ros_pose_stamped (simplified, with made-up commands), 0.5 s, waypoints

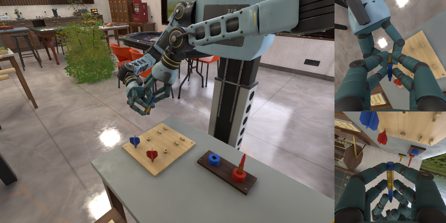R 489 -62 145, 25 90 -36, -94 14 -30, 8, tips 19 -11 131, 19 12 130, -19 13 130, -19 -11 131. L 465 -48 199, 23 -42 -88, -76 48 -43, 2, tips 19 9 131, 19 -9 131, -19 -12 132, -19 12 132. Base. Camera 828 403 487, -59 -61 -53, -71 70 -2
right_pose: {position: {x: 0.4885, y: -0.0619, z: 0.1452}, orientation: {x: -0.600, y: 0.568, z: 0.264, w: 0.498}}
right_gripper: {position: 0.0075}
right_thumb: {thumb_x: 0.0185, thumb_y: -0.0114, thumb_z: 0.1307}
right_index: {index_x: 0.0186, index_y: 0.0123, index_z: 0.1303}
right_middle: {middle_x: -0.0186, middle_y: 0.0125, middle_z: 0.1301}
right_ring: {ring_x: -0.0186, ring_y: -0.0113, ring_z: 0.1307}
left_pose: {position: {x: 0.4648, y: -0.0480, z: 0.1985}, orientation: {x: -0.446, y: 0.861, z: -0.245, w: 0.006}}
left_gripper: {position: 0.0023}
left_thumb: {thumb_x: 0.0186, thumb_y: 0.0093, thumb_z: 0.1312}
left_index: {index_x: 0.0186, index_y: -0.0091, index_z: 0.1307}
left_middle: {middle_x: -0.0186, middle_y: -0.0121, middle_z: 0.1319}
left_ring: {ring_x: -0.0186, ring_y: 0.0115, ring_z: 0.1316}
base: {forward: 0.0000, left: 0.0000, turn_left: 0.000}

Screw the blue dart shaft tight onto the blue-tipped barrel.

right_pose: {position: {x: 0.4884, y: -0.0615, z: 0.1456}, orientation: {x: -0.600, y: 0.568, z: 0.265, w: 0.498}}
right_gripper: {position: 0.0000}
right_thumb: {thumb_x: 0.0185, thumb_y: 0.0028, thumb_z: 0.1245}
right_index: {index_x: 0.0186, index_y: -0.0114, index_z: 0.1173}
right_middle: {middle_x: -0.0186, middle_y: -0.0124, middle_z: 0.1163}
right_ring: {ring_x: -0.0186, ring_y: 0.0134, ring_z: 0.1170}
left_pose: {position: {x: 0.4584, y: -0.0320, z: 0.1890}, orientation: {x: 0.069, y: 0.965, z: -0.216, w: 0.129}}
left_gripper: {position: 0.0026}
left_thumb: {thumb_x: 0.0185, thumb_y: 0.0090, thumb_z: 0.1311}
left_index: {index_x: 0.0186, index_y: -0.0106, index_z: 0.1311}
left_middle: {middle_x: -0.0186, middle_y: -0.0060, middle_z: 0.1303}
left_ring: {ring_x: -0.0186, ring_y: 0.0065, ring_z: 0.1303}
base: {forward: -0.0002, left: 0.0004, turn_left: 0.000}
